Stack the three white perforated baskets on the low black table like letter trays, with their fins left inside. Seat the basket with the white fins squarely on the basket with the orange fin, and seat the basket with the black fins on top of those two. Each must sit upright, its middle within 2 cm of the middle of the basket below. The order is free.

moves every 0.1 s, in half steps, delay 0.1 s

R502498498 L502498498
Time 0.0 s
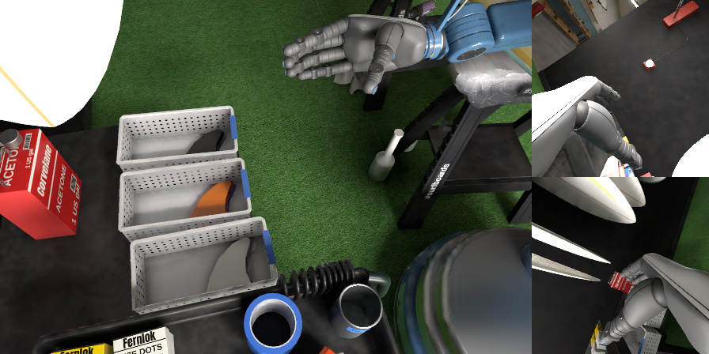C559 R529613372432497427428521566136t521485675i530648677m506649678r482650673l460647646e700605415 L582606220409486540540505592136t521515675i530352677m506351678r482350673l460353646e754641241

hold
Ri501500500m501500500r500485502l500497502 L502500500
Ri503500500m502500500r501441491l502469509 L502500500
Ri503500500m503500500r502417458l509424494
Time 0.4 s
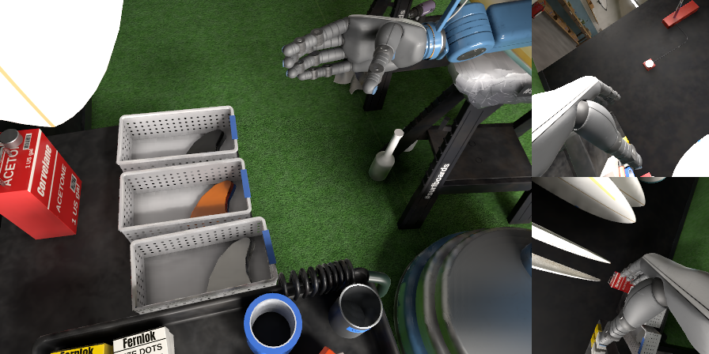C559 R529613371432497427428521566136t521485675i531648677m507649678r482626674l461638650e700605415 L582606220409486540540505592136t521515675i530352677m506351678r482350673l460353646e754641241

Rr503430425l510414454
Rr502469435l506446436
Rl501487452
Rr501500491l499502479
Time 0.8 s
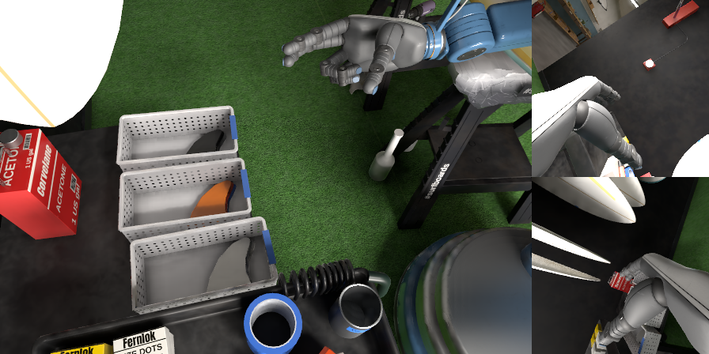C559 R529613371432497427428521566136t521484675i533648677m509649678r485557597l469554593e700605415 L582606220409486540540505592136t521515675i530352677m506351678r482350673l460353646e754641241

Ri501498501r501500497l501502491
R501500496502500502500t500504501i501493501m500496500
R499504492506498503500t500507502i500490501m500493500l501500498
R498514484515496504500t500509501i500489500m500490500
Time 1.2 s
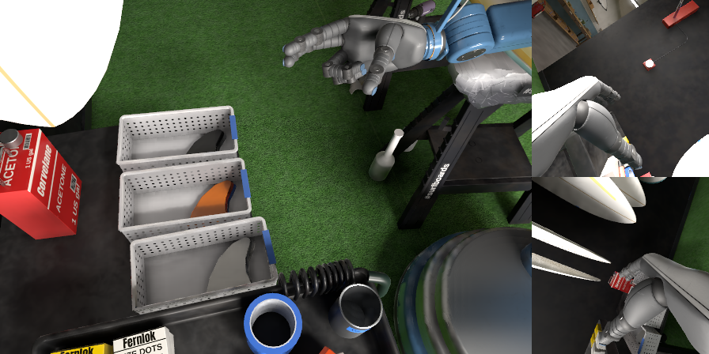C559 R529614371433497426427519566134t521488676i534641678m509645678r486557594l470556585e700606415 L582606220409486540540505592136t521515675i530352677m506351678r482350673l460353646e754641241

R497524474523496505500t500510501i500491500m500490500
R494530467529494506500t500511500i500490500m500489500
R493532463533492508500t500510500i500490500m500489500
R493534461535492510500t500509500i500489500m500489500
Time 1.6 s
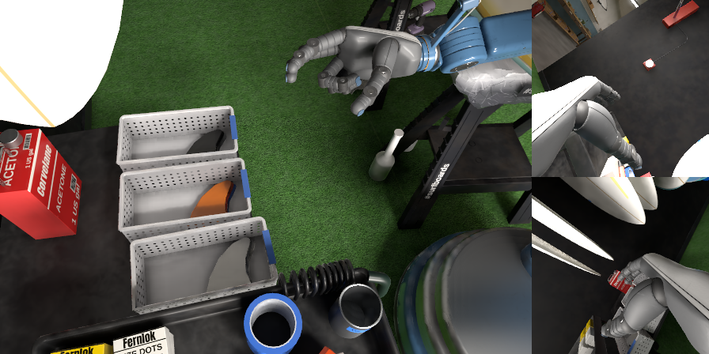C559 R528622363436511424423499564103t522503677i534626678m509630678r486557594l469556585e697609414 L582606220409486540540505592136t521515675i530352677m506351678r482350673l460353646e754641241

R495536460535492510500t500509500i500490500m500489500
R493536461533492508500t500509500i500490500m500489500
R495536460533492508500t500509500i500490500m500489500
R493534461535494508500t500509500i500489500m500490500
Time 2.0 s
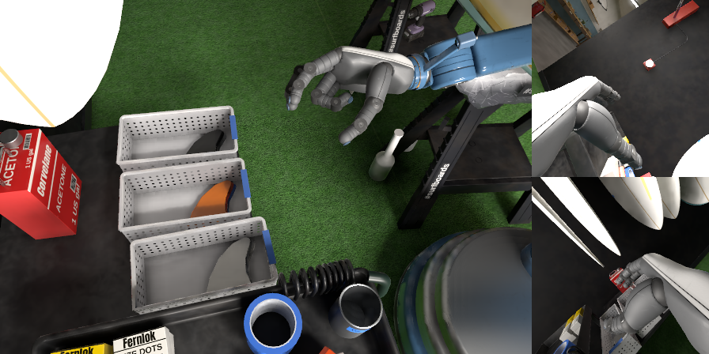C559 R526629356439524425421481558082t522513677i534614678m509617678r486557594l469556585e693614412 L582606220409486540540505592136t521515675i530352677m506351678r482350673l460353646e754641241

R495536458535494508500t500509500i500489500m500490500
R495536458535492508500t500509500i500495500m500489500
R495536458533492508500t500509500i500496500m500495500
R493536461533492508500t500499500m501500500
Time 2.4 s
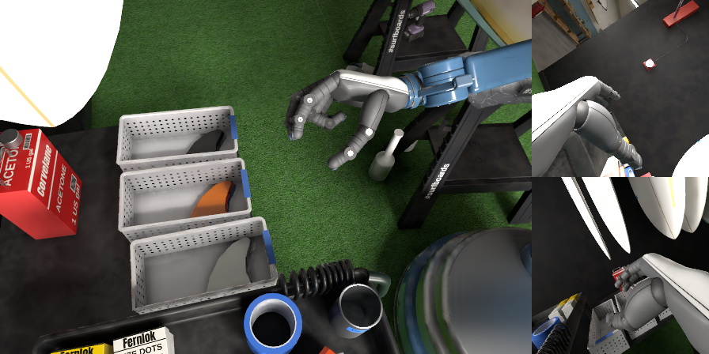C559 R525638347441539430420462547060t522524677i534605678m509605678r486557594l469556585e689618409 L582606220409486540540505592136t521515675i530352677m506351678r482350673l460353646e754641241

R495536458535492508500t500508499i500493499m500496499r500500498l501500498
R495534458535492510500t500502500i500499500m500498500r499500500l501500500
R495534458534492510500t500506500i500501500m500498500
R495536458533492508500t500510498i500498499m500496499r500501499l500500499
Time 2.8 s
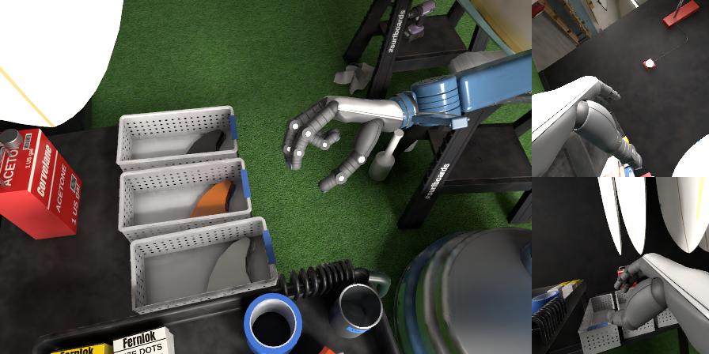C559 R523647339441552438421447530053t522528677i534602678m509603678r486557594l470556585e685622407 L582606220409486540540505592136t521515675i530352677m506351678r482350673l460353646e754641241

R495538458533492508500t500502500i500501500m501500500r500501500l500500501
R494536456533492508500m500501500l500500501
R496538456535492508500r500500501l500500501
R497536458535492508500
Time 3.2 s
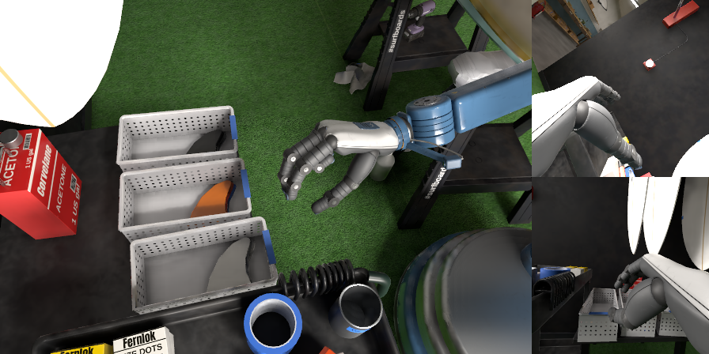C559 R521658329440564452424435508051t522530677i534603678m509603678r486557594l469556585e680626404 L582606220409486540540505592136t521515675i530352677m506351678r482350673l460353646e754641241

R497536458533492508500e470512502
R495536460531492508500
R495534462531492508500
R498526470525494505500
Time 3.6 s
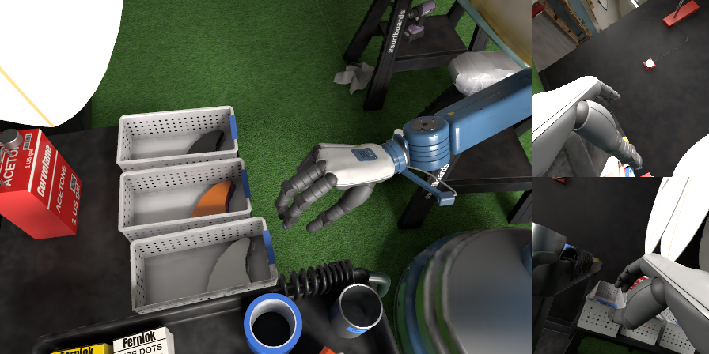C559 R520666322438570465428431489051t522530677i534603678m509603678r486557594l469556585e674630403 L582606220409486540540505592136t521515675i530352677m506351678r482350673l460353646e754641241

R499516480517496504500
R503508490
R501500496502498500500
hold
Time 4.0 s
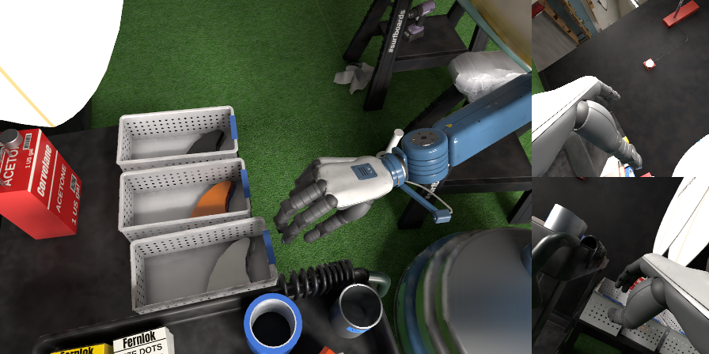C559 R520668320438571468429431484051t522530677i534603678m509603678r486557594l469556585e672630403 L582606220409486540540505592136t521515675i530352677m506351678r482350673l460353646e754641241

hold
hold
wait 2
R504496499
R504494499
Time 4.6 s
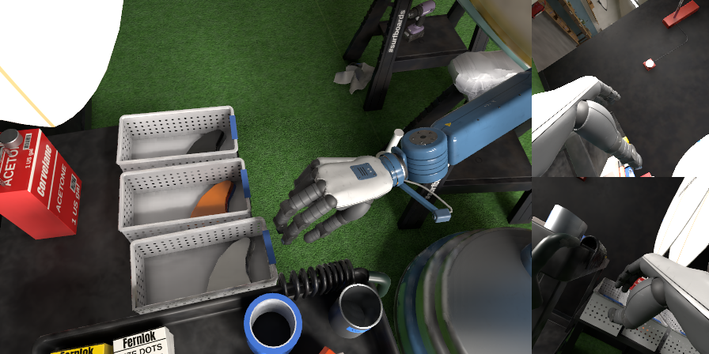C559 R520668320438572467429431484051t522530677i534603678m509603678r486557594l469556585e671630403 L582606220409486540540505592136t521515675i530352677m506351678r482350673l460353646e754641241

hold
hold
R500500500t500502500
R492506499500500502500t500505500i500496500m500497500
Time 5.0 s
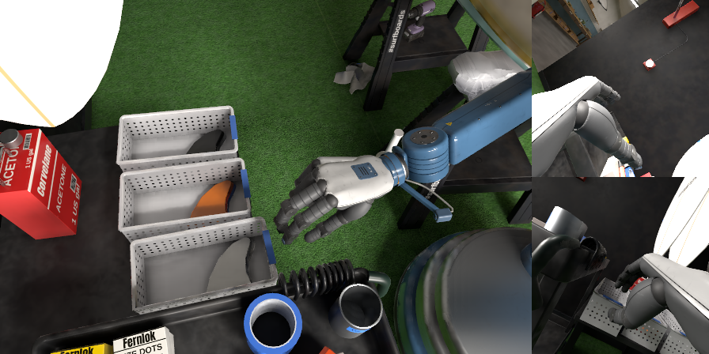C559 R520667320438572467429431484051t522530677i534603678m509603678r486557594l469556585e671630404 L582606220409486540540505592136t521515675i530352677m506351678r482350673l460353646e754641241

R481514496499502504500t500507500i500495500m500496500
R461528493499502506500i500495500m500496501
R446544491499502506500t500505500i500495500m500496501
R446558491499502506500t500505500i500495500m500495500
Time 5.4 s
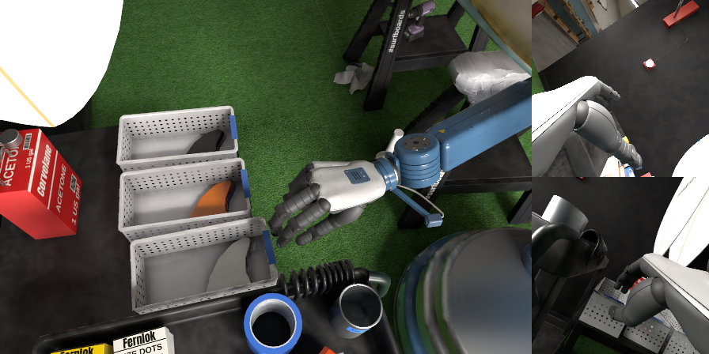C559 R513672319436569467431429485040t522537677i534597678m509599678r486557594l469556585e669637392 L582606220409486540540505592136t521515675i530352677m506351678r482350673l460353646e754641241

R463566493499502504500t500505500i500495500m500494500
R481554496t500505500i500495500m500494500
R494534499t499505500i500495500m500495500
R500514500t499505500i500495500m500494500
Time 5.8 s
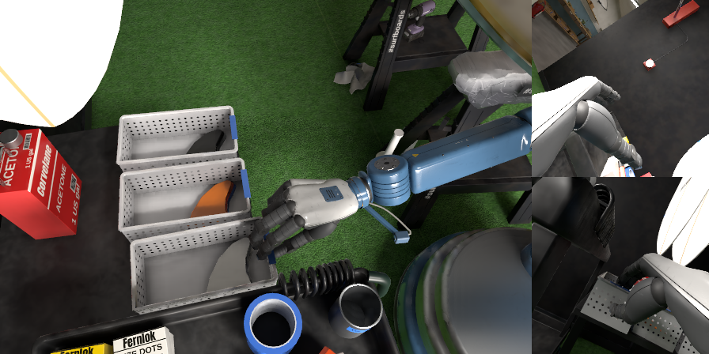C559 R506684317434567467433427486027t522543677i534591678m509592678r486557594l469556585e668643376 L582606219409486540540505592136t521515675i530352677m506351678r482350673l460353646e754641241

Rt500505500i500499500m500494500
Rt500500499m500494500
Rt500499499m500494499
Rm500494500
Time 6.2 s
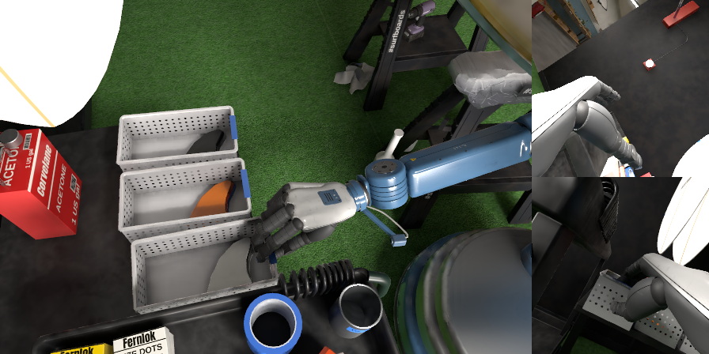C559 R506686317434568467433427486020t521546676i534591679m509584678r486557594l469556585e668643376 L582606219409486540540505592136t521515675i530352677m506351678r482350673l460353646e754641241

Rm500495500
R500500502t500499500m500495500
Rm500494500
Rm500495500
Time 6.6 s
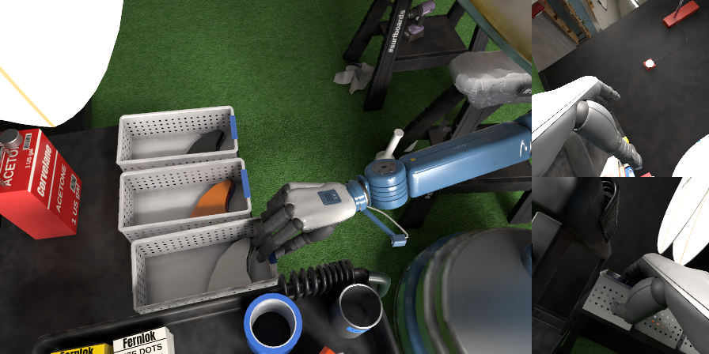C559 R506686317434568467433427486018t521545676i534591678m509578678r486557594l469556585e667643376 L582606219409486540540505592136t521515675i530352677m506351678r482350673l460353646e754641241

Rt500503499i500496499m500499499r500500499l501500499
Rt501508498i499494498m500499497r500500496l501500496
Rt501512497i499493498m500497497
Rr500500496l501501496
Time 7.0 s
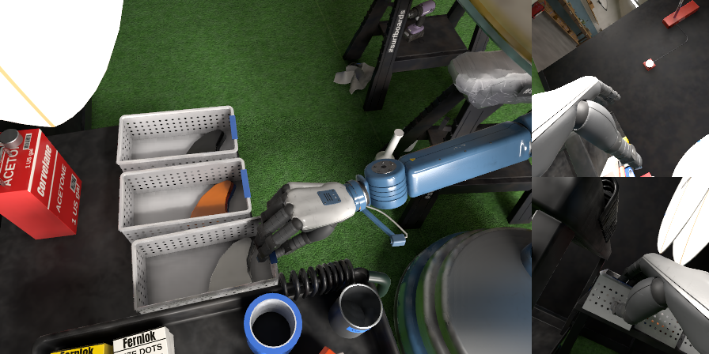C559 R506686317434568467433428486013t521547676i534588677m509575676r486557590l470556582e667643376 L582606220409486540540505592136t521515675i530352677m506351678r482350673l460353646e754641241

R500496500r500500496l501501496
Rr500500496
Rm499497499r500501496l500501497
Rr500501496l500501497
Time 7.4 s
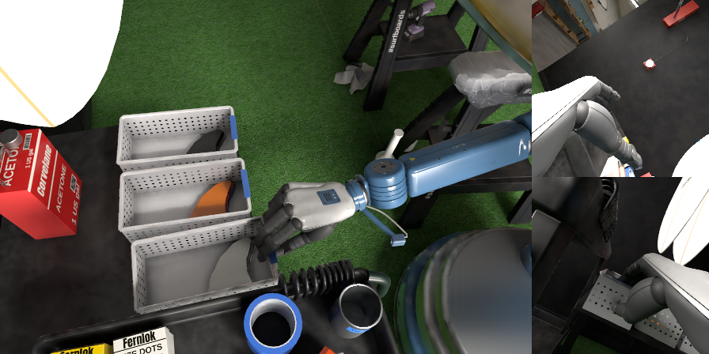C559 R506686317434568467432428486013t521547676i533587677m509575677r486557586l470557578e667643377 L582606220409486540540505592136t521515675i530352677m506351678r482350673l460353646e754641241

hold
Rt501510497r499501496l500501497
R502490500498502502500
R502478498499504504500
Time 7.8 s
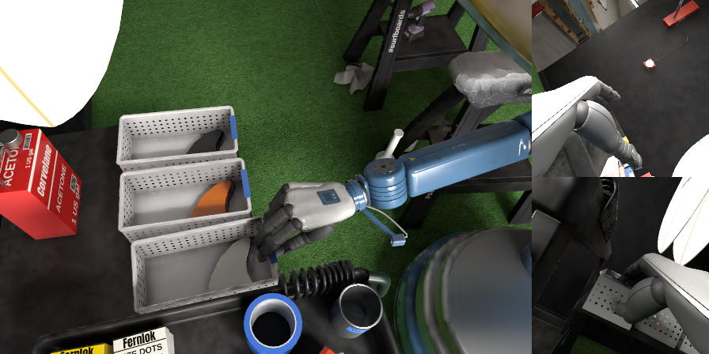C559 R506685317434568467432428486012t521548675i533587677m508575677r486558581l469558574e667643376 L582606220409486540540505592136t521515675i530352677m506351678r482350673l460353646e754641241

R503456496499506504500t501510498r500502498l500501498
R504430498501506504500
R502408500501504504500i500496499m500496498r500502499
R500398500
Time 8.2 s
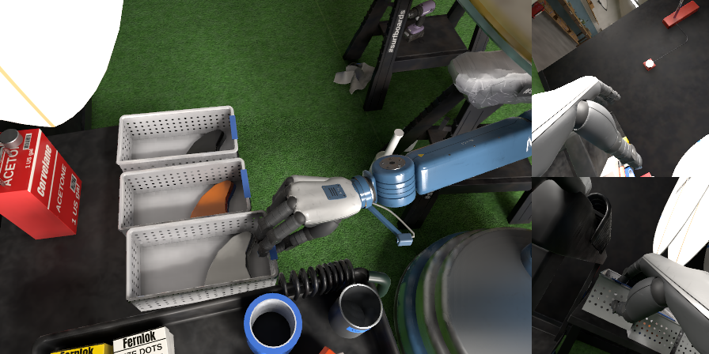C559 R506673317432567470433427489010t522550676i533586677m508575677r486560580l469559572e668641382 L582606219409486540540505592136t521515675i530352677m506351678r482350673l460353646e754641241

R497400508499500504500i499495499m500495498e465470593
R491406527e460462598
R484424550498500502500e465462587
R475452576500502502500t500510497
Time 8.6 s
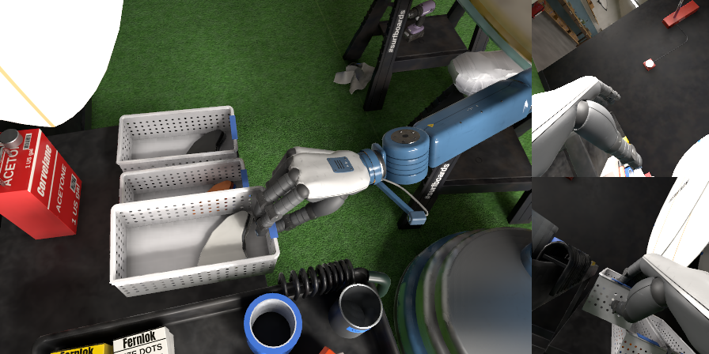C559 R504654323431566470433426490009t522549676i533585677m509574677r486561580l469559572e659633404 L582606220409486540540505592136t521515675i530352677m506351678r482350673l460353646e754641241

R471478588
R469494593500502502500
R473502588
R474508584500504502500
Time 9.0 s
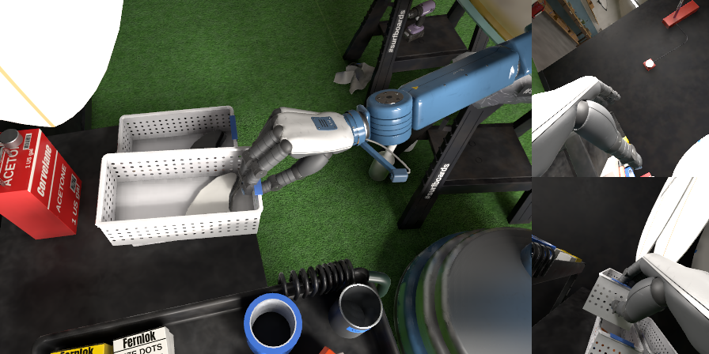C559 R497652342431567471433427490009t521549676i533585677m509574677r486561580l469559572e657627414 L582606220409486540540505592136t521515675i530352677m506351678r482350673l460353646e754641241

R480510569
R488508546
R493504525
hold
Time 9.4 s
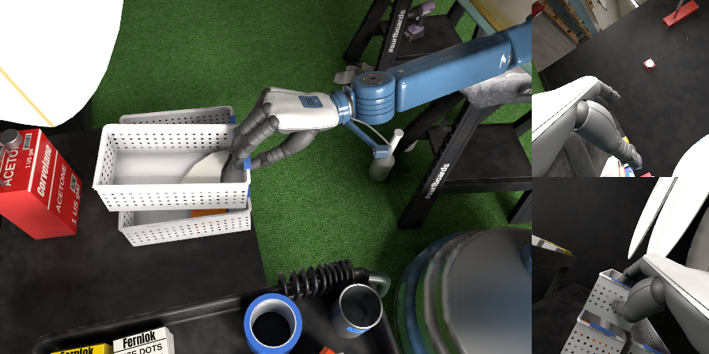C559 R493655353431567472433426491009t521549676i533585677m509574677r486561580l469559572e657626416 L582606220409486540540505592136t521515675i530352677m506351678r482350673l460353646e754641241

hold
hold
hold
hold
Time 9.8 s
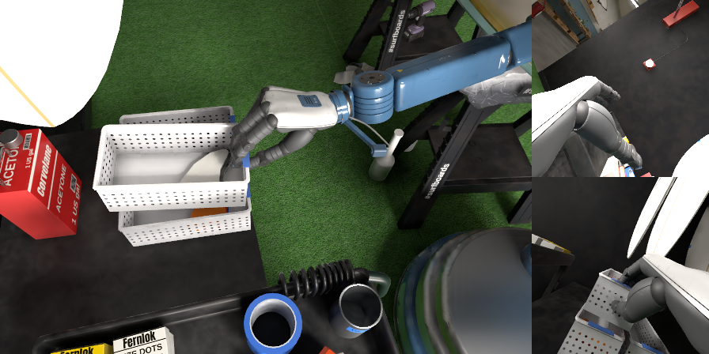C559 R493655353431567472433426491009t521549676i533585677m509574677r486561580l469559572e657626415 L582606220409486540540505592136t521515675i530352677m506351678r482350673l460353646e754641241

hold
R504496498
hold
hold
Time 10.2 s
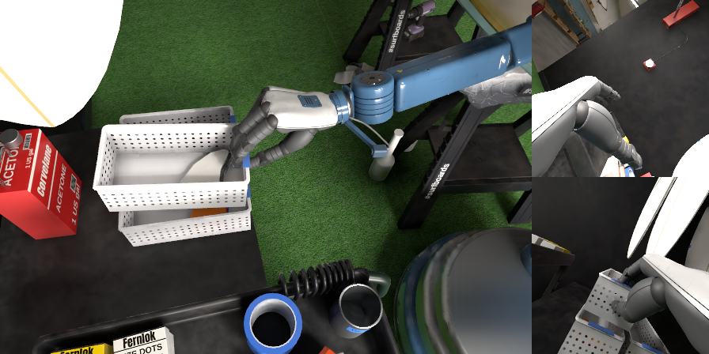C559 R493655353431567472433426491009t521549676i533585677m509574677r486561580l469559572e657626415 L582606220409486540540505592136t521515675i530352677m506351678r482350673l460353646e754641241

hold
R502500500500498500500
R502504500500494498500
R502510500499492494500
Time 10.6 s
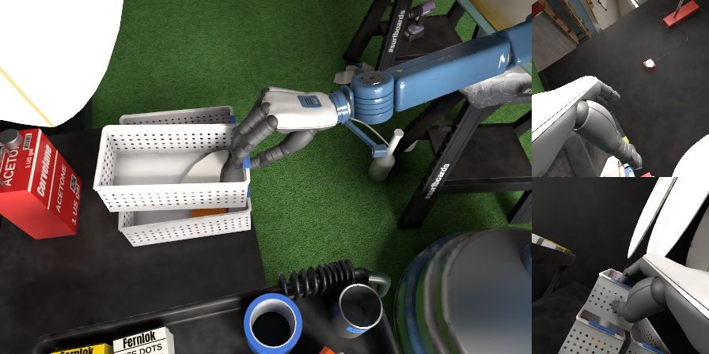C559 R493656353432567471432427490009t521549676i533585677m509573677r486561580l469559572e656624417 L582606220409486540540505592136t521515675i530352677m506351678r482350673l460353646e754641241

R502514500499492494500
R500514500499492494500
R500512500499494494500
R500508500
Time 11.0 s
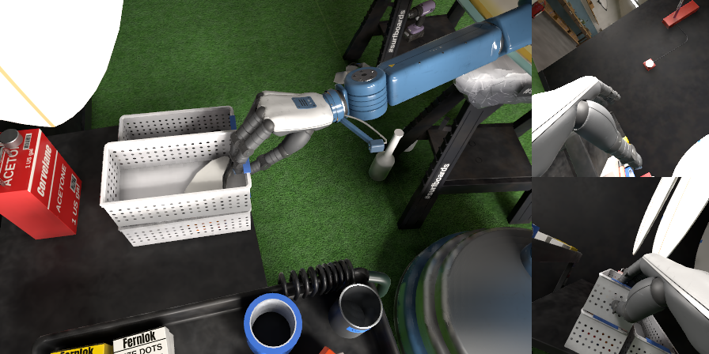C559 R493660352438571467429431487008t521550676i533585677m509574677r486561580l469559572e651619424 L582606220409486540540505592136t521515675i530352677m506351678r482350673l460353646e754641241

R502506500t499510497i500496500m500497499
R502502498500500500500
hold
hold
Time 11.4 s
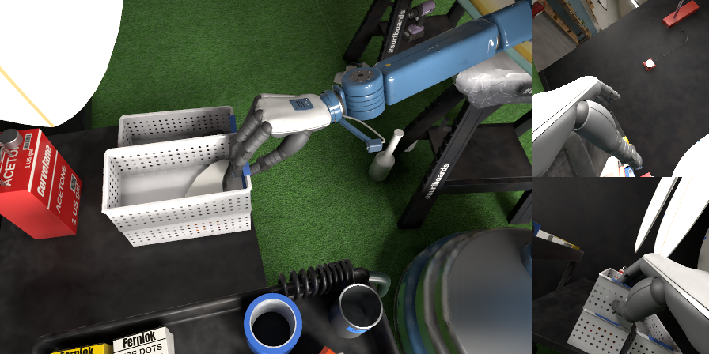C559 R493661352439572467428432487009t521550676i534586678m509574678r486561580l469559572e650619425 L582606220409486540540505592136t521515675i530352677m506351678r482350673l460353646e754641241

hold
R502496500500500500500t500505499i500497499m500498499
Rt500499500i500499500m500499500
Ri500501500m500501500
hold
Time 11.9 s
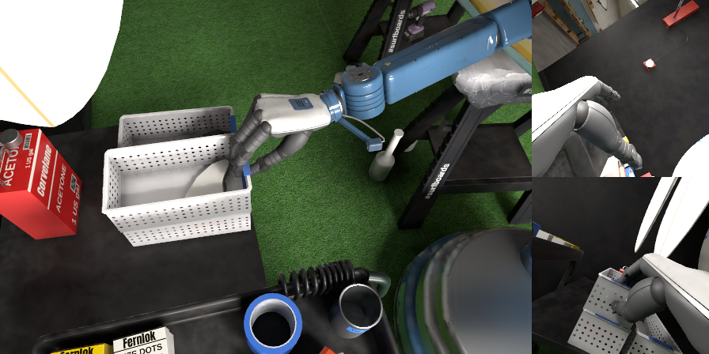C559 R493661352439572467428432487010t521548676i534586678m509574678r486561580l469559572e649618425 L582606220409486540540505592136t521515675i530352677m506351678r482350673l460353646e754641241

Rt500499500i500501500m500502500
R502496500i500501500
R502494500t500495500i500505500m500505500r500500501l500500501
R502492500t500489501i500509500m500512500r500497504l500499502
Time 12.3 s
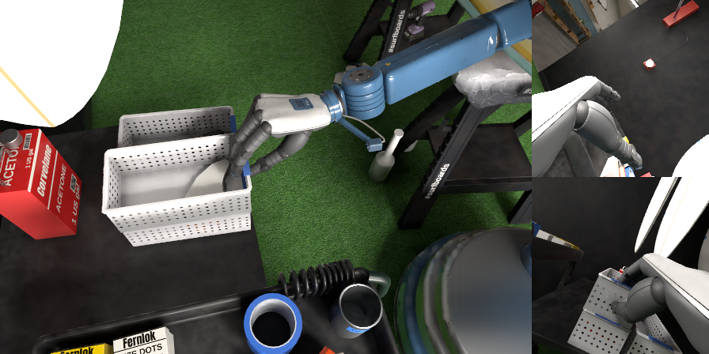C559 R493661352439572467428432487013t521547676i534588678m509576678r486561580l469559572e649619425 L582606220409486540540505592136t521515675i530352677m506351678r482350673l460353646e754641241

R502482500t500487501i500510500m500518500r500497509l501497507
R504468499t500488500i500510499m500518500r500499506l501498504
R506446503t500489500i500510500m500515500r500499504l501498507
R514432512502502502500t500493500i500506500m500509500r500500503l501499506e496448549
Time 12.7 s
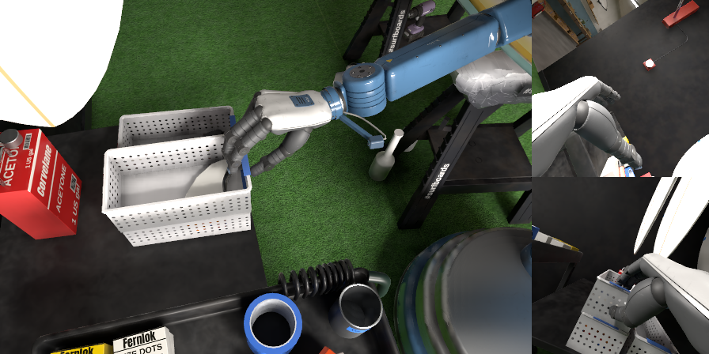C559 R494656353439572467428432487044t521533676i534600678m509596678r486558587l469557578e649615429 L582606220409486540540505592136t521515675i530352677m506351678r482350673l460353646e754641241

R527446541506506501500t500497500i500502500m500505500l501499506e525452539
R537472572508510503500t500501500i500499500r500500503e559470517
R538498590508512503500r500500503
R528516595511514505500r500500503
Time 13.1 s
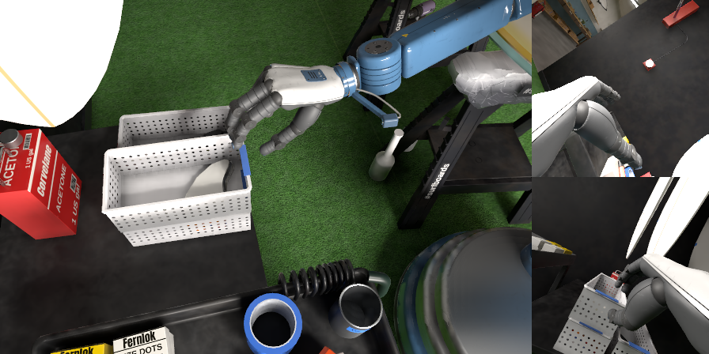C559 R499647364436572473428432488053t521529676i534604678m509603678r486557591l470556584e658607435 L582606220409486540540505592136t521515675i530352677m506351678r482350673l460353646e754641241

R508536592511516505500
R488550584510516503500
R473556570510512503500
R465554557508510503500
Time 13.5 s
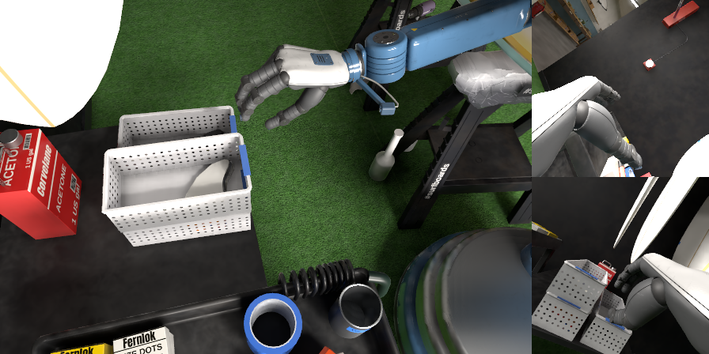C559 R499656383433572485428431490053t521530676i534603678m509603678r486557593l470556585e664614427 L582606220409486540540505592136t521515675i530352677m506351678r482350673l460353646e754641241

R471542538506508501500
R480524521
R493508507502504500500
R500500502
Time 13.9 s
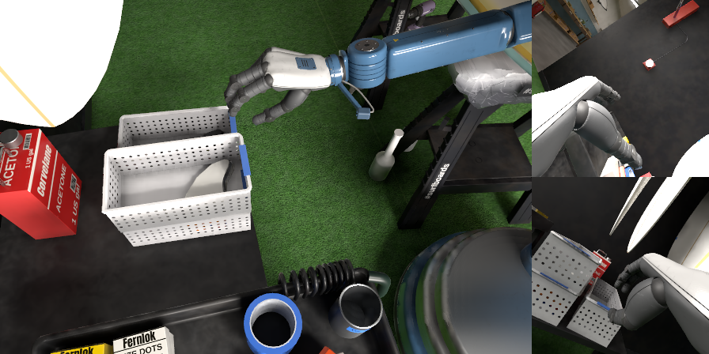C559 R493664391431572490429431490053t521530676i534603678m509603678r486557593l470556585e661619422 L581606220409486540540505592136t521515675i530352677m506351678r482350673l460353646e754641241

hold
hold
R498508500500500502500t500501500i500498500m500499500
R492522501501500504500t500505500i500494500m500495500
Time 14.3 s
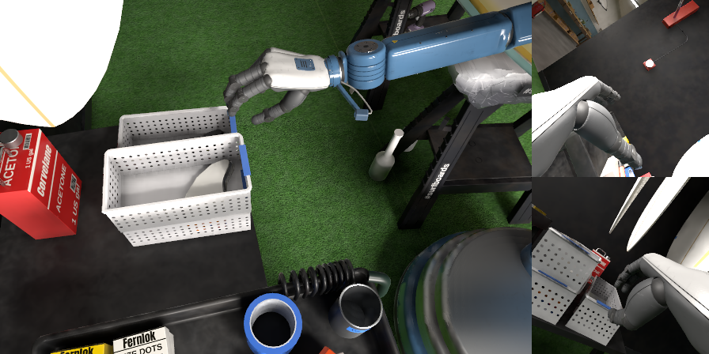C559 R492665391431572491429430491052t521530676i534603678m509603678r486557593l470556585e662620420 L582606220409486540540505592136t521515675i530352677m506351678r482350673l460353646e754641241

R484544500499500506500
R478562501499500508500t500504500i500494500m500495500
R478574501t500504500i500494500m500495500
R482574498499500504500i500494500m500495500
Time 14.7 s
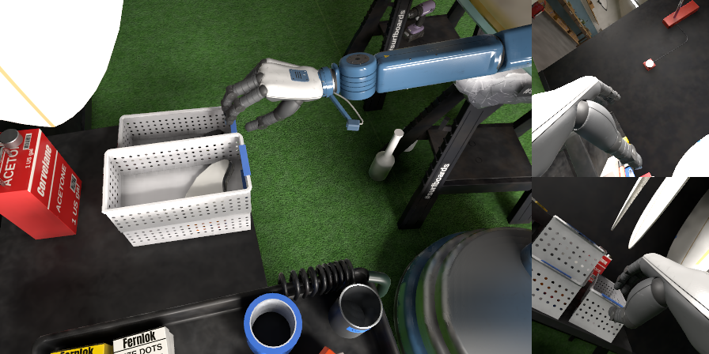C559 R488675391428569490432428491041t521535676i534596678m509598678r486557593l470556585e658633404 L582606220409486540540505592136t521515675i530352677m506351678r482350673l460353646e754641241

R488554500t500504500i500494500m500495500e477540432
R496532499500502500500t500504500i500494500m500495500
R500512500t500504500i500494500m500495500
Rt500504500i500499500m500495500
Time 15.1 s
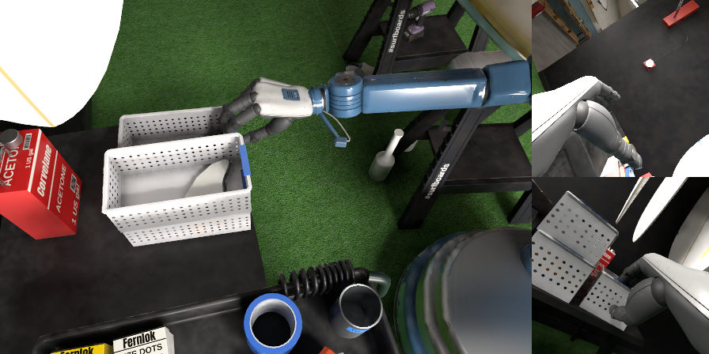C559 R486686390427568490433427491030t521539677i534590679m509591678r486557593l470556585e655639394 L582606220409486540540505592136t521515675i530352677m506351678r482350673l460353646e754641241

Rt500504500m500495500
Rt500505500m500495500
Rt499500500m500495500
Rt500499500m500495500
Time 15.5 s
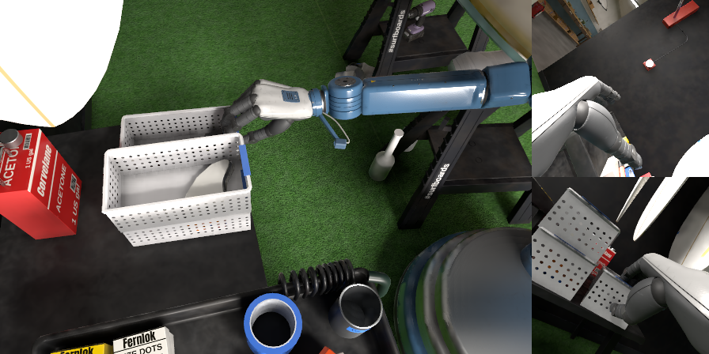C559 R486686390428568491432427491023t522543677i534590679m509585678r486557593l470556585e655639394 L582606220409486540540505592136t521515675i530352677m506351678r482350673l460353646e754641241

R500494500m500495500
Rm500495500
Rm500495500
Rm500495500
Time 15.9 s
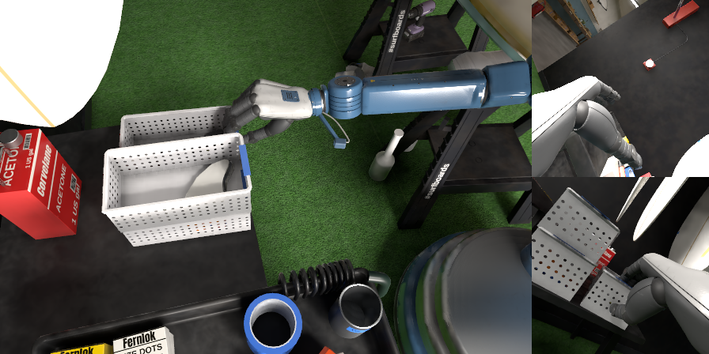C559 R486686391428568491432427491021t522541677i534589679m509578678r486557593l470556585e655639394 L582606220409486540540505592136t521515675i530352677m506351678r482350673l460353646e754641241

Rt500504499i499497499m500499499
Rt500509498i499494498m500499498r500500498l500500498
Rt501513497i499493498m499497498r500500496l501500496
Rm499496498r500500496
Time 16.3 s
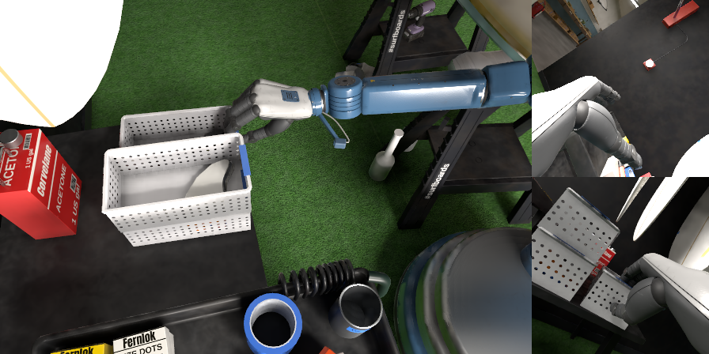C559 R486686391428568491432427491015t521544676i534586677m509576677r486557591l470556583e655639395 L582606220409486540540505592136t521515675i530352677m506351678r482350673l460353646e754641241

Rr500500496l501501496
Rm500496498r500500496l501501496
Rr500501496
Rr500501496l500501497
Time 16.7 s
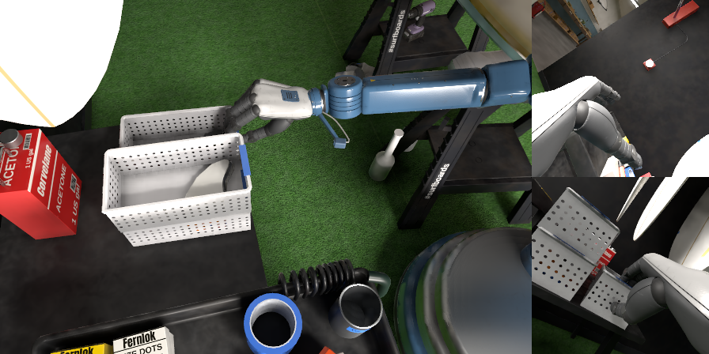C559 R486686391428569491432427491014t521545676i533586677m509575677r486558586l470557578e655638395 L582606220409486540540505592136t521515675i530352677m506351678r482350673l460353646e754641241

Rr499501496l500501497
R502490504
R501476508500498502500r499501497l500501497
R503452512500498500500
